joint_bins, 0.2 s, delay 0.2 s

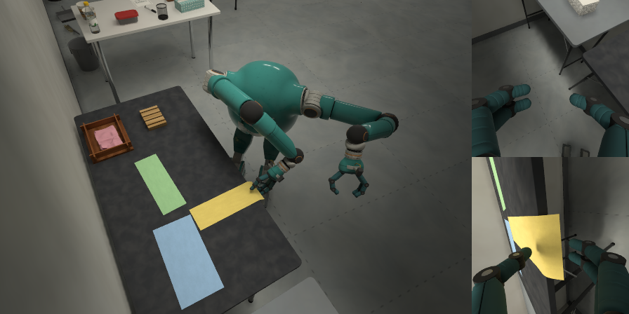R joints 150 -9 -119 79 -83 91 157, 452 79 -3, 58 -58 -58, -38 44 -81, 58, tips 0 -38 145, 12 37 147, -12 37 147. L joints 21 95 38 122 -101 88 -41, 498 422 189, 57 12 -82, 20 -98 0, 56, tips 0 37 134, 12 -36 136, -12 -36 136. Torso joints 318. Base. Camera 1187 127 1136, -61 -13 -78, -26 97 4

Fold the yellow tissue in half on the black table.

129 131 128 131 128 127 127 104 128 130 128 128 126 128 128 126 128 128 128 128 128 128 128 128 112 128 128 128 128 128 128 128 128 128 128 128 128 128
